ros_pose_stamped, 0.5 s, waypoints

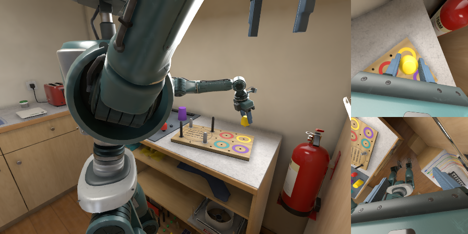R 360 -210 1374, 0 0 -100, 0 -100 0, 110. L 659 178 979, 36 -3 -93, -6 -100 1, 42. Base. Camera 53 -533 1341, 26 89 -37, 96 -29 -2
right_pose: {position: {x: 0.3605, y: -0.2095, z: 1.3741}, orientation: {x: -1.000, y: 0.000, z: 0.000, w: 0.000}}
right_gripper: {position: 0.1100}
left_pose: {position: {x: 0.6586, y: 0.1783, z: 0.9785}, orientation: {x: 0.983, y: -0.031, z: 0.182, w: 0.009}}
left_gripper: {position: 0.0423}
base: {forward: 0.0000, left: 0.0000, turn_left: 0.000}

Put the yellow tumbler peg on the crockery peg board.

right_pose: {position: {x: 0.3602, y: -0.2091, z: 1.3742}, orientation: {x: -1.000, y: 0.000, z: 0.000, w: 0.000}}
left_pose: {position: {x: 0.6608, y: 0.1780, z: 0.9145}, orientation: {x: 0.983, y: -0.033, z: 0.183, w: 0.008}}
left_gripper: {position: 0.0330}
base: {forward: -0.0001, left: 0.0000, turn_left: 0.000}
